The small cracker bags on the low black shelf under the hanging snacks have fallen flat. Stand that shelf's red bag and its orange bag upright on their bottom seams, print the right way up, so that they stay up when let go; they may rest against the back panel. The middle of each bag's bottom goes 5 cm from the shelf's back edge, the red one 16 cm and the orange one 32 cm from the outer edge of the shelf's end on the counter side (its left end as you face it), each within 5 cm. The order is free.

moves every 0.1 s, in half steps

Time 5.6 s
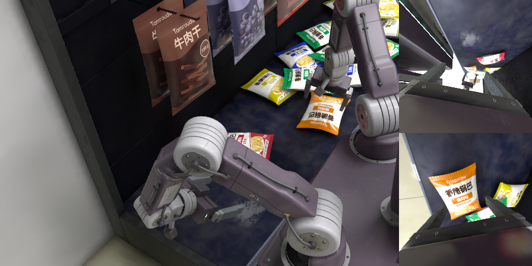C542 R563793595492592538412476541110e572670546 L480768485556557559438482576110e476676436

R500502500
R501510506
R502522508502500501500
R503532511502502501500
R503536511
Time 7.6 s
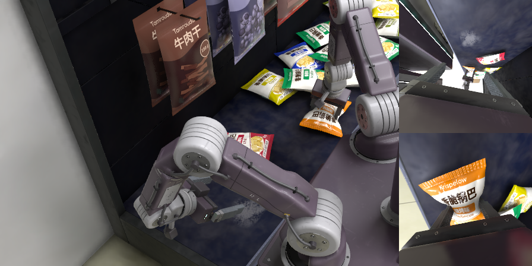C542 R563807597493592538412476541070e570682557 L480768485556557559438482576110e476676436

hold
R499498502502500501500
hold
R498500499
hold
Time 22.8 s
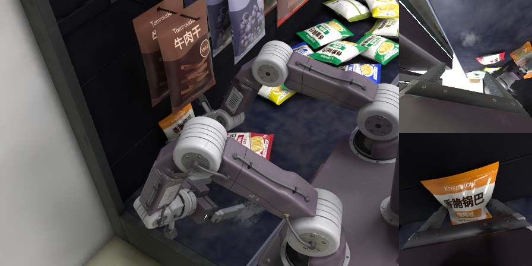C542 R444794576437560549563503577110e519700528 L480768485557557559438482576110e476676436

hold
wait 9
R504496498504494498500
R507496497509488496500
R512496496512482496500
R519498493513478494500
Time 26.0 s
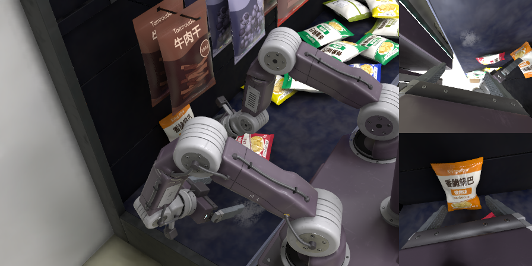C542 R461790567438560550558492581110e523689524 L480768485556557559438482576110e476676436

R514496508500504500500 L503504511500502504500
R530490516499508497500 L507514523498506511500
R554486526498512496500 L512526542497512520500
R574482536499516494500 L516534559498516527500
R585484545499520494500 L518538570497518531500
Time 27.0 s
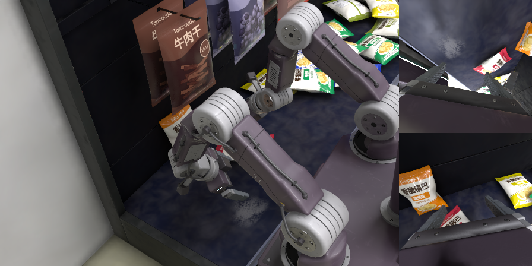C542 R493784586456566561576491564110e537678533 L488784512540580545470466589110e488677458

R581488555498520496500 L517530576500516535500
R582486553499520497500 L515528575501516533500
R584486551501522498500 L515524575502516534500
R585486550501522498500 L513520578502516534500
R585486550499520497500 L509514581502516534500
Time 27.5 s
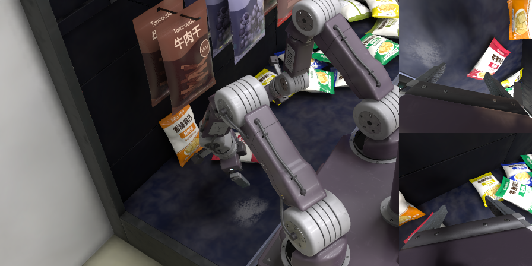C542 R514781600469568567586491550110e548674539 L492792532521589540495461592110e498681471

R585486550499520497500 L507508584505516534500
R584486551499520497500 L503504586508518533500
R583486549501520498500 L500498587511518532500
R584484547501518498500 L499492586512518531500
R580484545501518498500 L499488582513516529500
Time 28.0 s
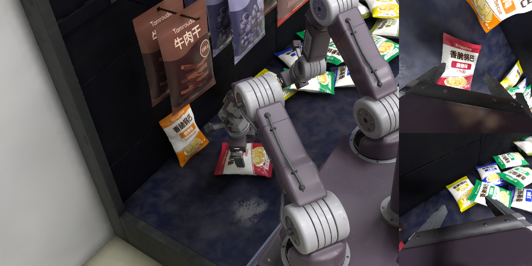C542 R536778612481569570593490535110e559672544 L493793554502590543521458588110e507688481

R563488534501514498500 L499490563511512523500
R541492521501510498500 L501492540509508515500
R520494510 L499494521
R508496502
hold
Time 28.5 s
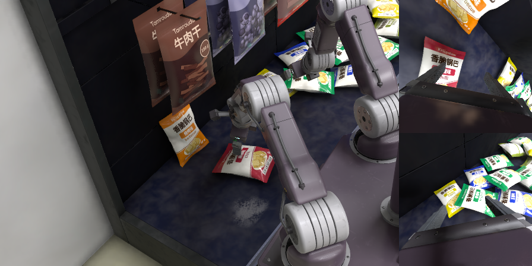C542 R546776618487569571595489528110e564671545 L493792564494587548532456584110e510691484

hold
hold
hold
hold
R498498499 L501496498
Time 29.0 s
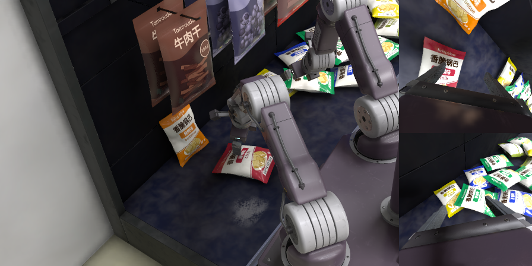C542 R546776618487569572595489528110e564671545 L493792564494587548532456584110e510691484

hold
hold
hold
L501492491499502502500
L503486483497504505500
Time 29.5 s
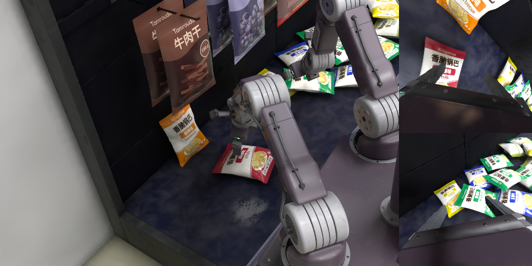C542 R546776618487569572595489528110e564671545 L493791562494588548533457584110e511690483

L507484466492506509500
L508490453485510512500
L506508448485510512500
L503524453488510512500
L502528466492506509500
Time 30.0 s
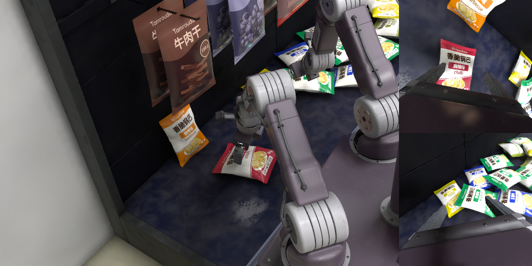C542 R546776618487569572595489528110e563671545 L495792552489591540543468584110e513685481

L501522479495502504500
L501512491
hold
hold
hold
L498506499497500498500
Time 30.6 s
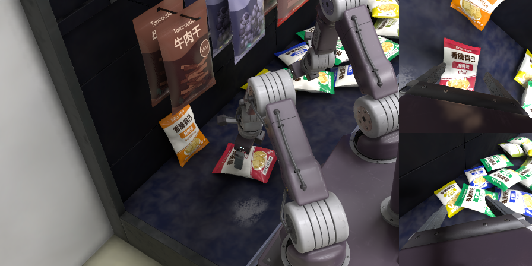C542 R546776618487569572595489528110e564671545 L495795550488592538544471585110e514686481

L497516501491500495500
L498528503487500490500
L501534506485500486500
L503534502488500485500
L502528501492500486500
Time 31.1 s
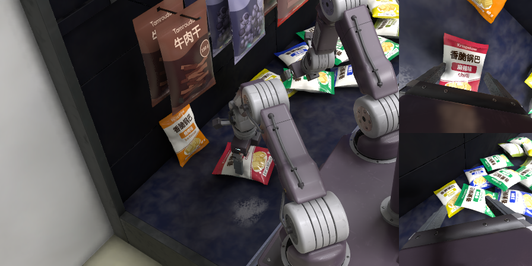C542 R546776618487569572595489528110e564671545 L495803550497596527541476588110e510694485

L500526500496500488500
L500524500496500491500
L500520500498500492500
L500514500498500492500
hold
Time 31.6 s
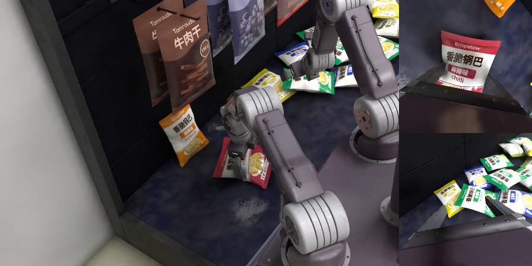C542 R546776618487569572595489528110e564671545 L494808550505597524540476589110e507701487

L502504501
hold
L502502501502500501460
L502500501502500501460
L502500501503500499460
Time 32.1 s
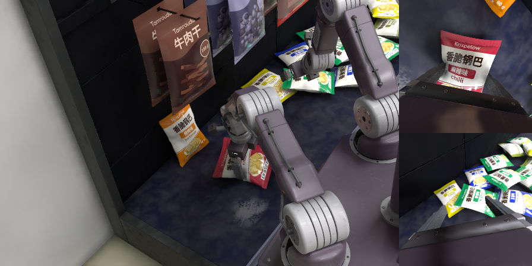C542 R546776618487569572595489528110e563671545 L495808550505597523540477589110e507702487

hold
hold
hold
L500500500503500499460
L500500500502500501490
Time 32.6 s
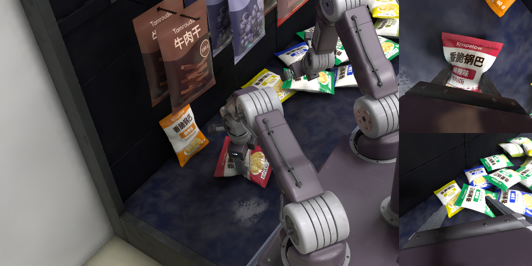C542 R546776618487569572595489528110e563671545 L495808550505597524540476589068e507702487

L500500500500500500490
hold
hold
hold
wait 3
L500490500504498505500
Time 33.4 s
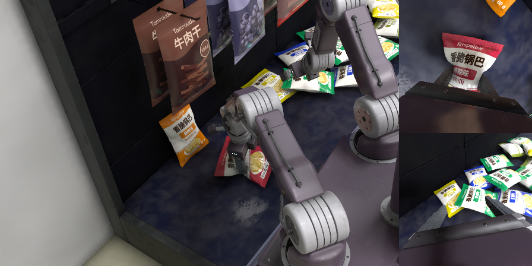C542 R546776618487569572595489528110e564671545 L495808550505597523540477589063e507702487

L500480500505498510500
L500464500509500515500
L498452499512500519500
L499446497515500518500
L500446496515500514500
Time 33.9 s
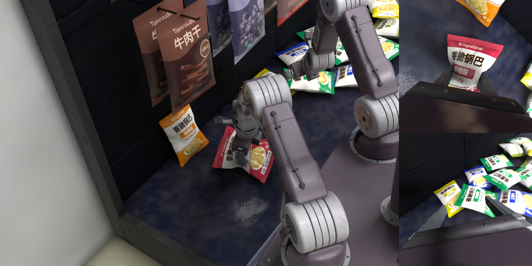C542 R546776618487569572595489528110e564671545 L494798550491594533543474586062e512691484

L502456497513502510500
L501470498509502508500
L500484500505500503500
hold
hold
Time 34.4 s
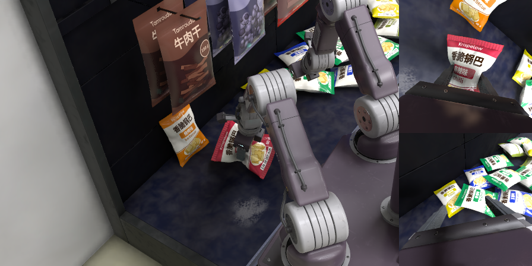C542 R546776618487569572595489528110e564671545 L495792550488592538544471585062e514684480

hold
hold
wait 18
L484492492505502503500
L464486485510506506500
L436480475516508512500
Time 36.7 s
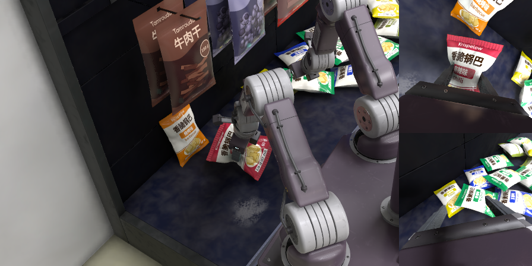C542 R546776618487569572595489528110e564671545 L490791548486589543548468582062e512683479

L413476465519510519500
L403472459520510524500
L401470458520508529500
L401468458517502534500
L406468459516498535500
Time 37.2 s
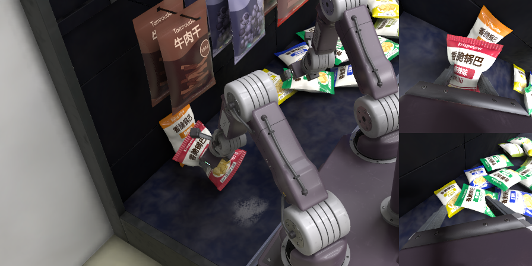C542 R546776618487569572595489528110e564671545 L465784538469575559561468573062e502678471

L409472461513494536500
L410478463509492539500
L409488472506490539500
L407496483504490540500
L408504497501492540500
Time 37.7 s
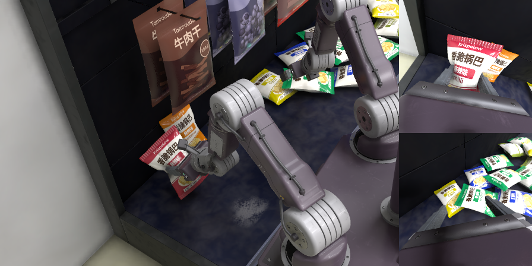C542 R546776618487569572595489528110e564671545 L444780531446558561564482574062e495682470

L409510510499492539500
L417514520499492532500
L430514525499494528500
L447514529500496519500
L459516529503498511500
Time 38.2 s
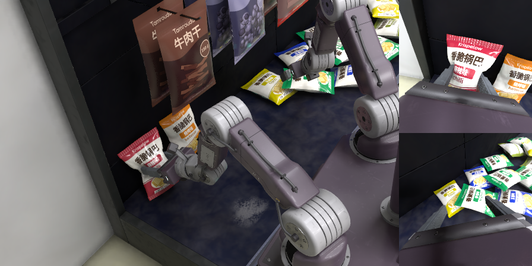C542 R546776618487569571595489528110e564671545 L424784536429542557563500578062e488698476

L465514530504500505500
L469516528505500503500
L477518521
L486520515502500501500
L493522507502500501500
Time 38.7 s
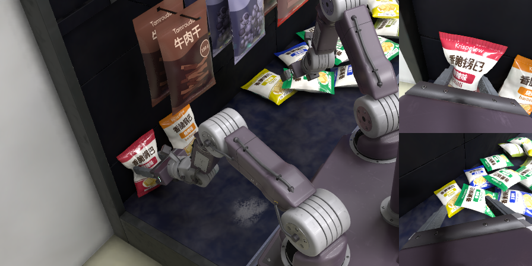C542 R546776618487569572595489528110e564671545 L416789542428537558563500578062e485707477

L499524502
L502520501
L502512501
L500506500
hold
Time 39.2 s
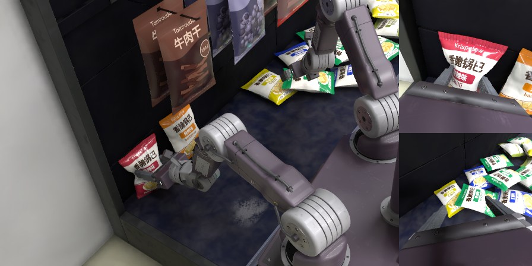C542 R546776618487569572595489528110e564671545 L417793542428537558563500578062e485712478

hold
hold
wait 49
L500498500500500500540
L500498500500500500540
L500500500500500500540
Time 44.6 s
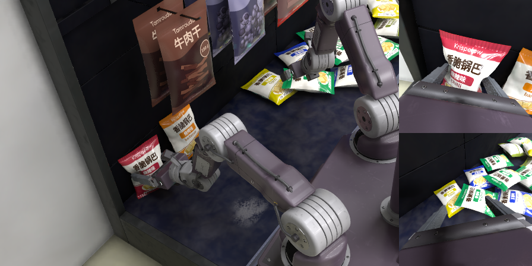C542 R546776618487569572595489528110e564671545 L417793542427537558563500578094e485712478

L498500499500500500515
L500498500
hold
hold
L505496496500496500500
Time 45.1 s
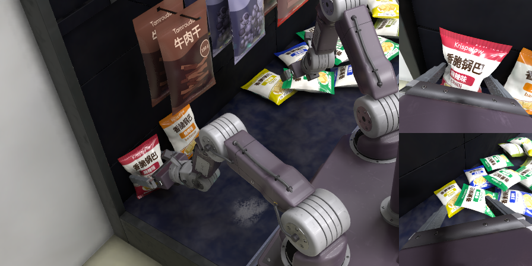C542 R546776618487569572595489528110e564671545 L417793542427537558562500578109e485712478

L512494491500490500500
L523494489499488497500
L534494486498488496500
L541492483496492495500
L543490480497498493500
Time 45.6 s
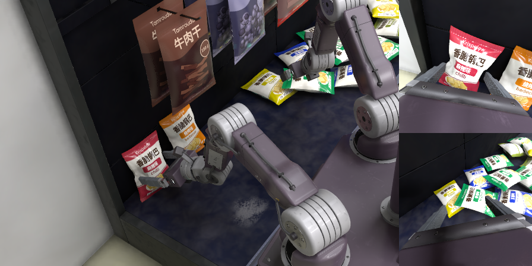C542 R546776618487569572595489528110e564671545 L425792538424541551556500583109e490707481

L543490475497500493500
L540490473497500493500
L532492478496500495500
L523494486
L511496493
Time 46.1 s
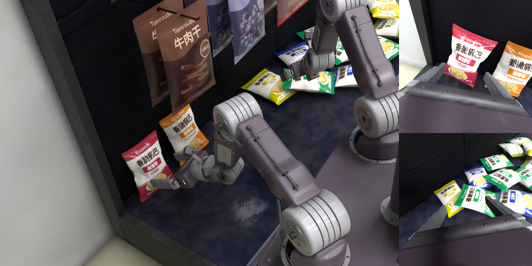C542 R546776618487569572595489528110e564671545 L433790533426545550556500583109e494700481

hold
hold
hold
hold
hold
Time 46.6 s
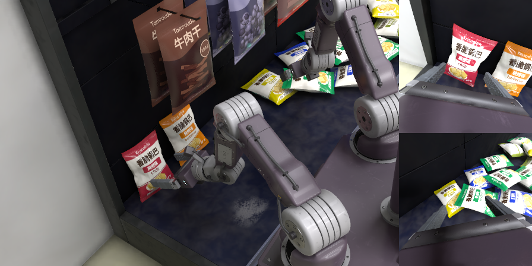C542 R546776618487569572595489528110e564671545 L433790533426545550556500583109e494699481

hold
hold
hold
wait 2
L513490490498500496500
L529480480495502492500
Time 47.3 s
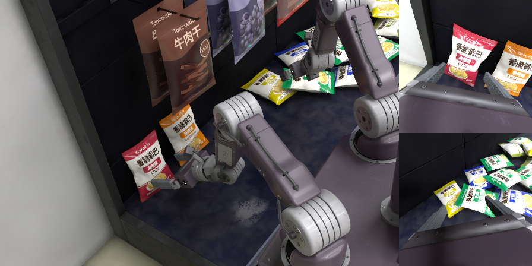C542 R546776618487569572595489528110e564671545 L434790532426546549556500583109e495698480

L550468468493504489500
L563464459491504485500
L558468463491504488500
L540478473494502491500
L521488485
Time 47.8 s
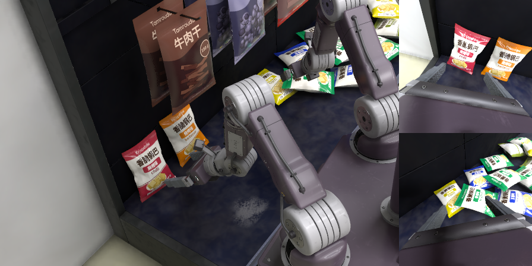C542 R546776618487569572595489528110e564671545 L447782524433556548559500581109e501683475

L508494495499500497500
hold
hold
hold
hold
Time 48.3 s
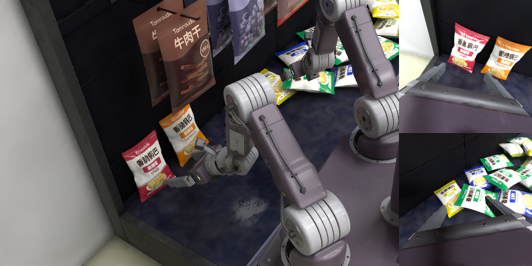C542 R546776618487569572595489528110e563671545 L448782523433557548559500581109e502682474

hold
hold
hold
hold
hold
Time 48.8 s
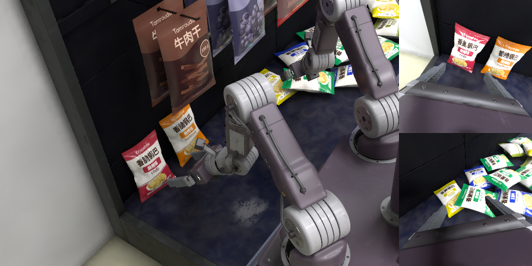C542 R546776618487569572595489528110e563671545 L448782523433557548559500581109e502682474

hold
L501498498
done
